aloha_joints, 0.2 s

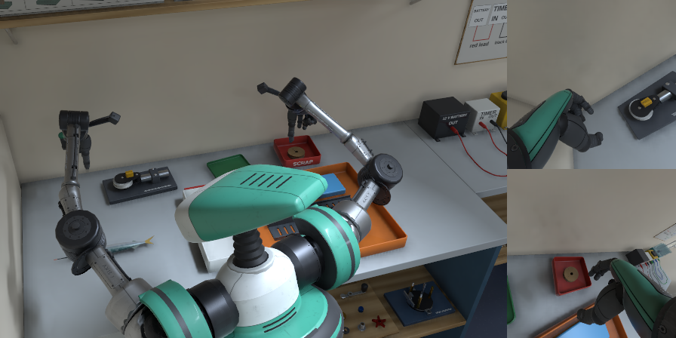R joints 118 77 -71 99 -123 111 -109, 523 -498 157, 0 0 -100, 42 -91 0, 68, tips 15 5 124, 24 88 125, 6 88 125, -10 40 66, -21 39 60. L joints 121 13 -78 41 78 -73 14, 764 92 154, 0 -1 -100, -97 26 -1, 25, tips 15 -19 124, 15 -74 125, 7 -44 74, -10 -40 66, -21 -39 60. Torso joints 112. Base. Camera -539 532 1113, 62 -50 -60, -61 -79 3
[2.115, 0.229, -1.357, 0.722, 1.368, -1.276, 0.248, 0.26, 0.015, -0.019, 0.124, 0.015, -0.074, 0.125, 0.007, -0.044, 0.074, -0.010, -0.040, 0.066, -0.021, -0.039, 0.060, 2.055, 1.343, -1.231, 1.722, -2.151, 1.941, -1.896, 0.71, 0.015, 0.005, 0.124, 0.024, 0.088, 0.125, 0.006, 0.088, 0.125, -0.010, 0.040, 0.066, -0.021, 0.039, 0.060, 0.112, 0.000, 0.000, 0.000]

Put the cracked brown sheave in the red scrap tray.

done
